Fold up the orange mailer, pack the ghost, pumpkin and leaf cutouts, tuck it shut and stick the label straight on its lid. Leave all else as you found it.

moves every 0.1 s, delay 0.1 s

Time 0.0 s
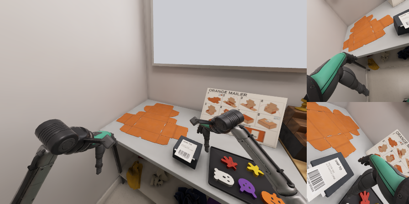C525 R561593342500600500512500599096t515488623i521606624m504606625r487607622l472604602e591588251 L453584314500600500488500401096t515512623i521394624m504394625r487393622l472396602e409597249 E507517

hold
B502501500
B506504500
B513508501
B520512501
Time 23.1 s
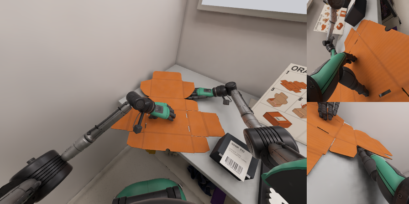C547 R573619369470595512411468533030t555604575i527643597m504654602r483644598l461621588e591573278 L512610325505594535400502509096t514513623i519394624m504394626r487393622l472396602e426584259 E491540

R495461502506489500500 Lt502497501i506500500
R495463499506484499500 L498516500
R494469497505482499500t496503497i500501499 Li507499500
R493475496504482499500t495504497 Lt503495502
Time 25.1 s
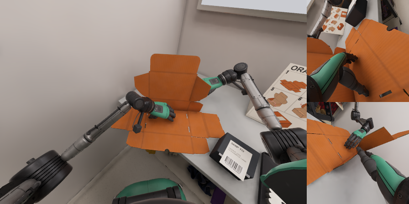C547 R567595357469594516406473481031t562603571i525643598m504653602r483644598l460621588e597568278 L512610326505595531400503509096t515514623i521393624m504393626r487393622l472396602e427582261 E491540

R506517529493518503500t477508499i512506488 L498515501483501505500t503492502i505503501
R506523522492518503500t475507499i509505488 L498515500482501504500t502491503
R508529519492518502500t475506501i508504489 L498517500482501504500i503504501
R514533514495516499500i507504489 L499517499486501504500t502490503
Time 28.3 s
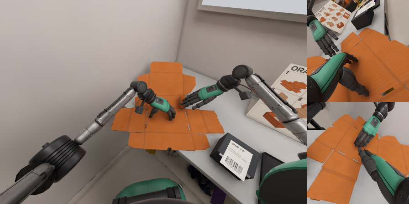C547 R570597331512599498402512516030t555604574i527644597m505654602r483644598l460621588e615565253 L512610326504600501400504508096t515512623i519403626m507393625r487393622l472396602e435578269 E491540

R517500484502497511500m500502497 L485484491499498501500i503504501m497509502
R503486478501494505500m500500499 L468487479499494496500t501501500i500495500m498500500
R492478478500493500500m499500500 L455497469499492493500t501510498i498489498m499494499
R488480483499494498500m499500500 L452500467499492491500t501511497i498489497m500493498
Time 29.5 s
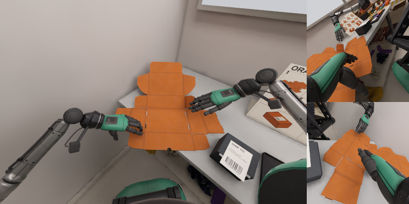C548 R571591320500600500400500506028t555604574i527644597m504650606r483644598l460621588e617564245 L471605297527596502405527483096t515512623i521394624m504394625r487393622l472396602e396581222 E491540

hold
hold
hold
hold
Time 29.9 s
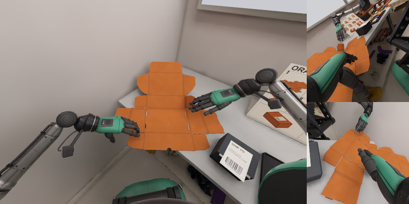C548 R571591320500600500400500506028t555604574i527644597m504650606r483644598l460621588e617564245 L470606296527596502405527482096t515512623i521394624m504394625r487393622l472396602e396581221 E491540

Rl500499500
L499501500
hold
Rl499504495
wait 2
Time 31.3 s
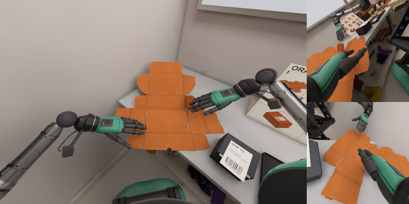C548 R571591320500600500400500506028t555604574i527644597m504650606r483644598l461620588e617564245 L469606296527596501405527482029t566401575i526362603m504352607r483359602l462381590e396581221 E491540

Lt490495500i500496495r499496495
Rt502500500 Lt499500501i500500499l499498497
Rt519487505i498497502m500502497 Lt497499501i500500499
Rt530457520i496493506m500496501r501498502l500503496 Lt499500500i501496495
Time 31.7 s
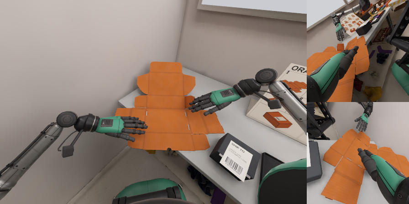C548 R571591320500600500400500506030t560602575i527643598m504650606r483644598l461620588e617564245 L469606296527596502405527482027t558397575i526362604m504347602r482356597l460377585e396581221 E491540

Rt518423535i495490507m500488504r503493504l503504496 Lt501500500
Rt480400536i496490507m500481503r504491504l506504496 Lt499499500
Rt438401516m500489499r503492503l507504496 Ll500501501
Rt441432499r502496501l505502497
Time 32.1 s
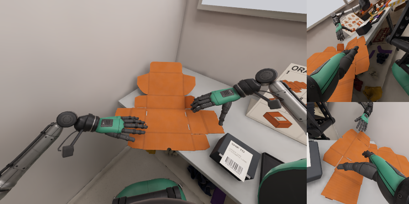C548 R571591320500600500400500506096t557499618i522631606m504633610r487635603l466624585e617564245 L469606296527596502405527482028t557397575i527359601m504347602r482355597l460377585e396581221 E491540

Rt461464489m500498498r501496502 Lt501500500i500497496
Rt484487491 Lt501500500
Rt497495495r500498501 Li500501500
Rt495499498 Lt498499500i500497496
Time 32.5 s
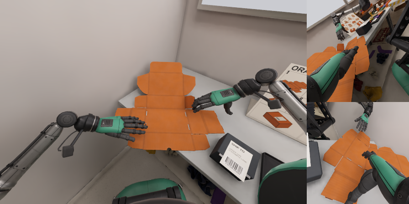C548 R571591320500600500400500506096t517464607i521630607m504631608r487631605l469623586e617564245 L469606296527596502405527482028t557397574i526360601m504347602r482355597l460378586e396581221 E491540

R497500500t498502502i500497503m500497503r500496503l502497504 L497502498500500499500
R483501501500499500500t498508507i500491508m500491508r500490508l502492509 L485513490499498493500
R468502502t500512509i500487510m500488510r500487510l502489511 L473525481499497486500
R459502503500499500500t500511508i500487510m500487510r500488509l501489509 L465531475498496483500t501501500e501497452
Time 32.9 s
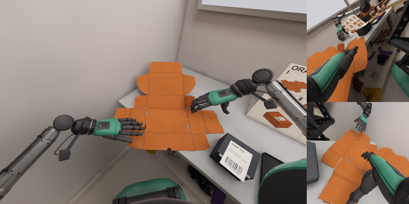C548 R565592321500600500400500505096t515470613i521623614m504623615r487623612l471615594e616564247 L464611292537593501409536480028t555396574i526359601m504347602r482355597l460378586e394580212 E491540

R456502503500499500500t500509505i500487508m500487508r500488508l500489508 L464532475498496483500i500501500
R457502503500498500500i500487508m500487507r500488507l500495503 L466534476498497484500t500500499i501497496
R458503503t500504502i500494503m500494503r500495503l500496503 L470536478497498485500t500499500
R460507504501499501500t500504503i500495503m500495503r500495502 L484540483495501490500
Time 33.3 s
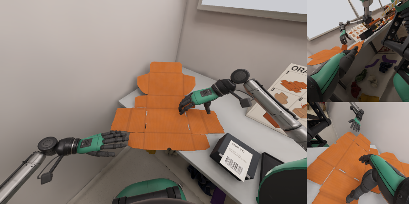C548 R547593322501600499400501503096t515480618i521609623m504608624r487609620l472606601e612567256 L451624283557582502421556475028t556396574i527360601m504347602r482355597l460378586e398581198 E491540

R462513505t500506504m500498501r500498501 L502540490494505495500
R468522506i500497501m500499500 L525527499496509498500i500497496
R474528507t500515503i500491503m500494501 L540511506498511499500i500501500
R482527506500499500500t500504501i500501500m499500500 L540501507500510500500i500497496
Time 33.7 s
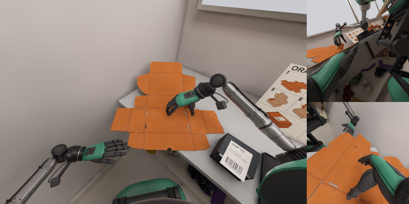C548 R534601324501600500400501503096t515487623i521603625m504606625r488607621l472605602e604574261 L459636281562578491422559480027t556396574i527360601m504347602r482355597l460378586e404587205 E491540

R488520504i500503499 L530499505500507500500
R494514502 L516499503
R498512500m500501500 L505499501500501500500
R500511500
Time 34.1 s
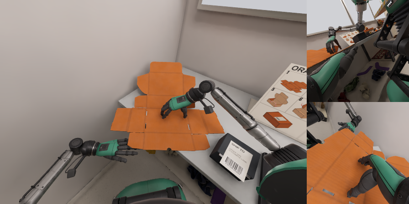C548 R530608326501600500400501502096t515488623i521605624m504606625r488607621l472605602e601576262 L467635282561578487421559485028t556396574i526359600m504347602r482355597l460378586e407590210 E491540

R501510500 Li500501500
R501513499 Li500497497
R501515499m500500501
R501515499
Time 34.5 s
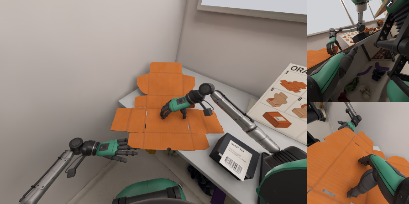C547 R530610327498600501400498502096t515488622i521606624m504606624r488607621l472605602e601577261 L466635283561578487421559485028t556396574i526359600m504347602r482355597l460378586e407590211 E491540

Li500500499
Li500500499
Rm499501503
Li501497496
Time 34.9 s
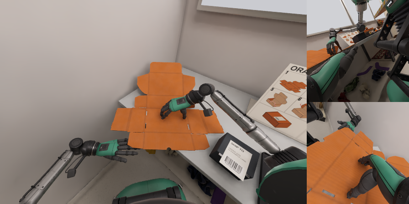C547 R530610327497600502400497502096t515487622i521606624m504606624r488607621l472605602e601577261 L466635283561578487421559485027t556396574i526360601m504347602r482355597l460378586e407590211 E491540

hold
Rt501502500 L500500502
L500500503i500497496
Rt501503500
Rt501501501i500499500m499500502
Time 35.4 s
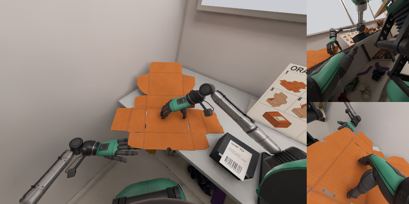C547 R530609327497600502400497502096t515487622i521606624m504606625r488607621l472605602e601577261 L466635283561578487421559485027t556396574i527360601m504347602r482355597l460378586e407590211 E491540

Rt500505502i500496501m499498501 L500500502
Rt500513503i500493502m500495501
Rt500519504i500494502m500494502 L508500502
Rt500514504i500498501m500496502 L523500501
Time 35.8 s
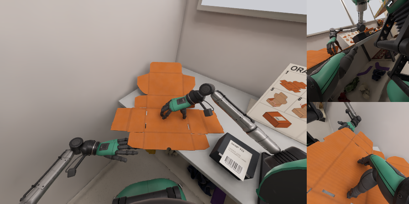C547 R530609327497600502400497502096t515487622i521600626m504606624r488607621l472605602e601577261 L467635283561578487421559485027t556396574i526360601m504347602r482355597l460378586e407590211 E491540

Rt500511504i500501500m500497502 L534499500
Rt500507502i500502499m499498501 L538499500
Rt500505501i500502499m499499501 L536496499
R502515499498500497500t500503501i500502499 L532489498m500499499
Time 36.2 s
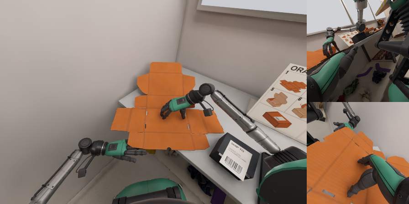C547 R530609327498600502400498502096t515490623i521601626m504606624r488607621l472605602e601577261 L480635282561578487421559485027t556396574i526360601m504347602r482355597l460378586e412593211 E491540

Rt500502501i500502500 L523480497501499501500
Rt500501501i500502500m500499502 L512470497502498502500
Ri500502500 L503465501505495504500
Rt501501501m500500502 L500465507510493505500e485490489
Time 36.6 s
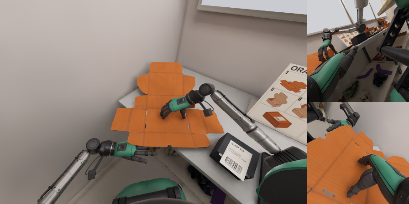C547 R530609327498600502400498502096t515489623i521603625m505606624r488607621l472605602e601577261 L488627281559580489419557484028t556396574i526360601m504346602r481357599l460378586e411592208 E491540

L500470515514492507500r501499499
Ri500501500 L499476523515492508500
Rt501500500 L498483530515493510500l498497496
Ri500501500 L496489534514495511500l497496496
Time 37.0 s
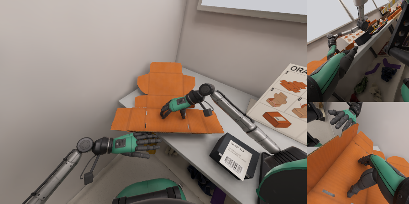C547 R530610327498600502400498502096t515489623i521604625m504606624r488607621l472605602e601577261 L488616287550586510415551485028t556396574i526360601m504346602r483355597l463380589e407590208 E491540

L495494536513497513500l496496495
L495499537512498514500l495496495
L495502534511499513500l495498496
L495502527508500510500l494498496
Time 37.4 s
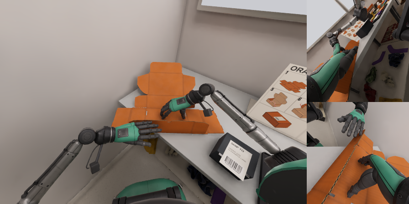C547 R530610327498600502400497502096t515489623i521604625m504606624r488607621l472605602e601577261 L486614301532590528407536491028t556396574i526360601m504346602r483355597l463377585e407590218 E491540

L496502518505500507500
Ll495498497
L501502496497499498500l496499497
L503501481492499491500r499501501l499498497
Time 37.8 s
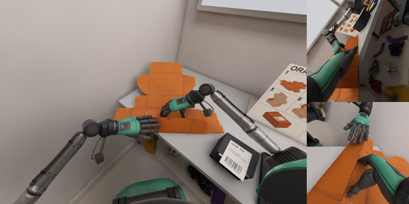C547 R530610327498600502400497502096t515489623i521605625m504606624r488607621l472605602e601577261 L484614307526590534405530493028t556396574i526360601m504346602r484354596l457376583e407590220 E491540

L505501471488499487500l500500499
L506502466486500486500
L504504465485502487500l502501500
L500506465483504489500l502501501e498497478
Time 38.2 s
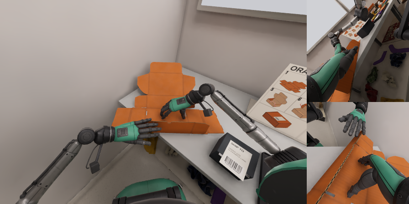C547 R530610327498600502400497502096t515489623i521605625m504606624r488607621l472605602e601577261 L487612295542588522412545488028t556396574i526360601m504346602r482356597l456374580e406589210 E491540

L492497476485504496500l503502501
L482479496489501506500l501503502
L475463513494499513500l500502501
L475457519496499516500
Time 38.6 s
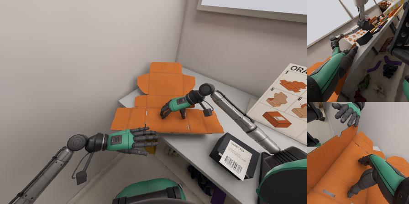C547 R530609327498600502400497502096t515489623i521605625m504606624r488607621l472605602e601577261 L482607287544590507412544483028t556396574i526360601m504346602r482356597l460377585e400585212 E491540

R504514499 L481463523497498517500l500499499
R508514499 L490473528496496518500
R512514499 L498481532496495518500
R515514499 L503486533495494518500l500499498
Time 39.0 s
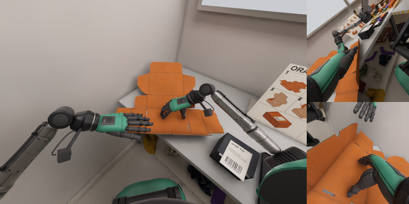C547 R531609327498600502400498502096t515491624i521605624m504609624r488607621l472605602e603576261 L475593296520598504405521478028t556396574i526359601m504346602r482356597l460376585e398581232 E491540

R516514499 L508490532495494518500
R517513499 L515494530495494518500
R517513499 L522498527495494518500l500499499
R517513499 L527501524495494517500
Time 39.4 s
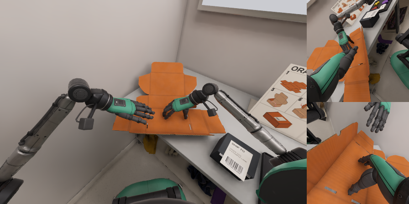C547 R535609326499600502400499502096t514494625i521605624m504612624r488607621l472605602e605575259 L478589308495600497405494469028t556396574i526359601m504346601r482356597l460378586e407577254 E491540

R514513499 L527503520496494515500
L522504516497496512500l499498498
R507513499 L514503510498497508500
L507501505
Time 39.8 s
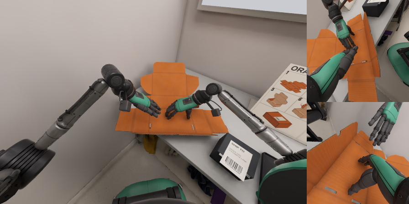C547 R538609326499600501400499502096t514495625i521605624m504612624r488607621l472605602e606574259 L486590315476596490411473463028t556396574i526359601m504346601r482356597l460376584e418573267 E491540

hold
hold
hold
hold
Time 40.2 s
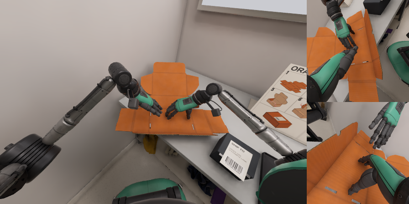C547 R538609326499600502400499502096t514495625i521605624m504613624r488607621l472605602e606574259 L487590315474596489412472463028t556396574i526359601m504346601r482356597l460376585e419573267 E491540

L502502502
L503502502
hold
hold
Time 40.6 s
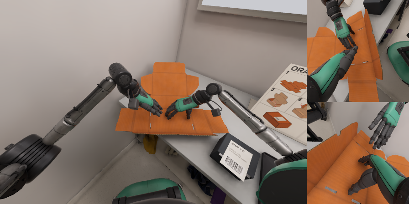C547 R538609326499600501400499502096t514495625i521605624m504613624r488607621l472605602e606574259 L488590315475596489411472463028t556396574i526359601m504346601r482356597l460376585e419573267 E491540

hold
R504492501t501491498i500502499m500496501r500502499l500502499
R502474503499498499500t500482493i500512494m500505495r500510494l499509494
R502466512499493497500t500476486i500519488m500515488r500518488l498517485
R504472519497488493500t501477484i500519487m500520485r500520486l499514487 L500501499
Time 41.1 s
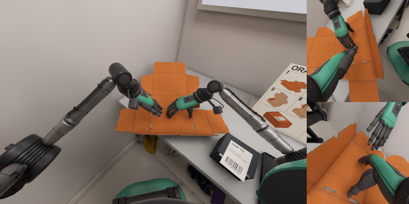C548 R538603326500600501400500500096t514483621i521612621m504613622r487613618l471610599e605572262 L487590315474596489412472463028t556396574i526359601m504346601r482356597l460376585e418573267 E491540

R505479524496486491500t499486488i500513489 L498511498
R506482525495485491500t500494493i500508492m500507494r500507494 L496522498
R507486526495485492500i500504496r500503497l499504496 L496527498
R509490527495485492500t501499499e478478536 L497526498
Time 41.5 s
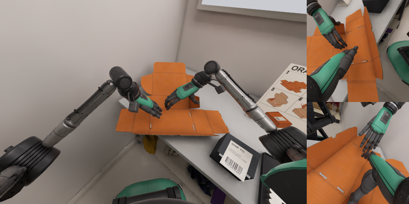C548 R542594336513599496403512479096t514464607i521629608m504630608r487630606l471619590e596567279 L487596315474596489412472463028t556396574i526359601m504346601r482356597l460376585e417575264 E491540

R511502528495485492500l499504495e482473532 L498522499
R512512527496486493500l499504495e484474527 L498517499
R508520519e489484517 L499512499
R504522511500497499500 L500510500
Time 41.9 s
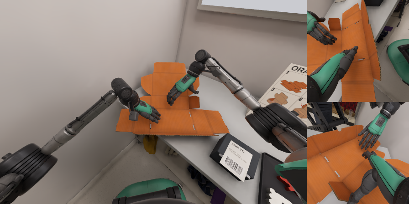C548 R547596347523597493410519460096t515464606i521630607m504630608r487631604l470623586e589557290 L486605314474596489412472463028t556396574i526359601m504346601r482356597l460376585e416577261 E491540

R501515503 L501509500
R500507500500500500500 L500509499
hold
R500500500 L500502500500500499500m500501501
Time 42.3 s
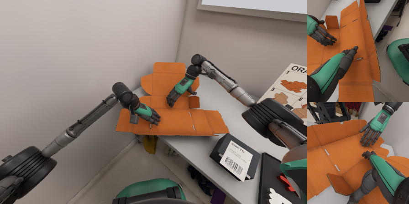C548 R547601349524597493411519459096t515464606i521630607m504630608r487631604l469625584e588558291 L485608314474596489412472463028t556396574i526359601m504346601r482356597l460376585e416578260 E491540

hold
hold
R503501497 L500503499
R504502494501500500500 L500506499m500501502
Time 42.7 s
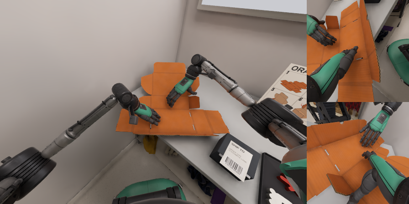C548 R547601349524597493411519459096t515464606i521630607m504630608r487631604l469625584e588558290 L486608315475596489411473463028t556396574i526359601m504346601r482356597l460376585e416579259 E491540

R503500489505500500500
R501498486509500500500
R501497483512500500500 L500503500m500504504
R501498481514500500500 Lm500505505
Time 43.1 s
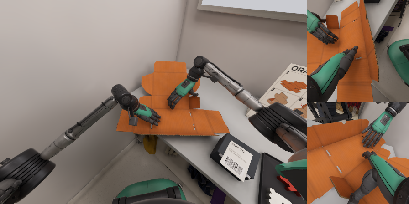C547 R548601345524597502411523461096t514463606i521630607m504630608r487631604l469625584e597559284 L486609315477597490411475462029t556396574i526359601m504344600r482356597l460376585e415579259 E491540

R500500480514501501500 Lm500504504
R500502480514501501500
R500505481514500501500t502500500 Li500501500m500504505
R500507482513500501500 Li500497496
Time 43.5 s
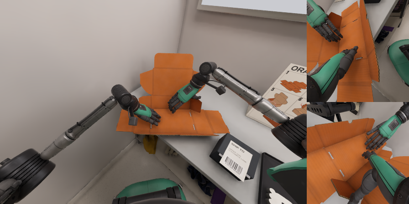C547 R548601337525594522411531467096t514463606i521630607m504630608r487631604l469625584e608558273 L486609315477597490411475462029t556396574i526359601m505345600r482356597l460376584e415579259 E491540

R500509484512500501500 Lm499505506
R500510486512500501500 Li501495494
R500511489510500501500 Lm500506506
R500510491507500501500t502501500 Li500501500
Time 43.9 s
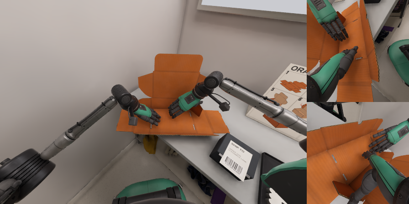C547 R548603331525589539411537473096t515463606i521630607m504630608r487631604l469625584e616554264 L486609315477597490411475462029t556396574i526359600m504345600r482356597l460376584e415579259 E491540

R500507496504500501500 Li500501500m500506507
Rt502501501
Li501495494m500506507
Li501494493m500507507
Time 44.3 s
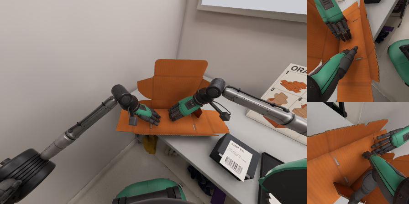C547 R548604330525586544411539475096t514463605i521630607m504630608r487631604l469625584e617553262 L486609315477597490411475462027t556396574i526362603m504345601r482356597l460376584e415579259 E491540

R501504501t503502502 Li500495494m500507507
R501505501499500499500 Li500497496
R501506500500500498500t503502502 L497501499i500501500
R501507500500501497500 L490489498499499501500m500507508
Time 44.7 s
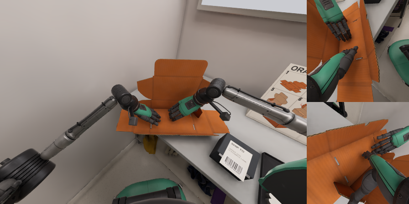C547 R548604330526586544412540474096t515463605i520630607m504630608r487631604l469625584e617553263 L486609315477597490411475462028t556396574i526359600m504346601r482356597l460376584e415579259 E491540

R502508501501501496500t503502502 L480478497500498500500i500501500
R501510501501501495500i502499501 L469477496501496497500i500496494m500502502
R501511501501501494500i503499501 L460485496502495495500m500496496
R502511501501502494500 L454495499502493495500m500494494
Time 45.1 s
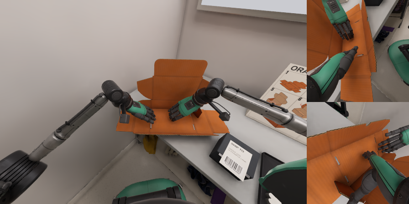C547 R548604330528585545413542474096t516464606i518630606m504630608r487631604l469625584e616554263 L477602313480598491412478458024t556396574i526361602m504352608r482356597l460376584e406577253 E491540

Ri505500501 L453502504502491495500
Ri506500502 L458505511503490494500
L465506518503489495500i500501500
Rt501501501i507499502 L481505530502488496500i501497496
